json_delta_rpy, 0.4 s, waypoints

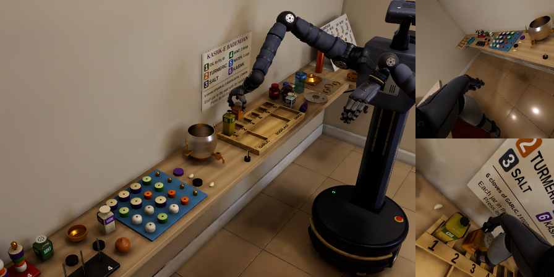R 425 -591 144, -18 0 -98, 0 -100 0, 44, tips 16 17 124, 24 76 125, 6 75 126, -10 43 56, -22 42 51. L 546 15 367, 0 0 -100, -93 37 0, 96, tips 15 12 123, 21 -106 124, 4 -106 125, -13 -107 122, -28 -104 102. Base. Camera 2079 463 1192, -68 -51 -53, -60 80 1

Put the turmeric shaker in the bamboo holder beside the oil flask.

{"right": {"position": {"x": -2.2, "y": 0.9, "z": -36.1}, "rotation": {"roll": 0.0, "pitch": -0.1, "yaw": -0.4}, "grip": 0.30, "thumb": {"thumb_x": 2.5, "thumb_y": 32.1, "thumb_z": -9.1}, "index": {"index_x": -1.8, "index_y": -17.3, "index_z": -3.9}, "middle": {"middle_x": -0.6, "middle_y": -15.9, "middle_z": -4.5}, "ring": {"ring_x": -0.2, "ring_y": 0.3, "ring_z": -0.4}, "little": {"little_x": 0.7, "little_y": -0.9, "little_z": 0.9}}, "left": {"position": {"x": -0.2, "y": 0.4, "z": 0.1}, "rotation": {"roll": 0.0, "pitch": 0.0, "yaw": 0.1}}, "base": {"forward": -0.2, "left": 0.0, "turn_left": 0.0}}
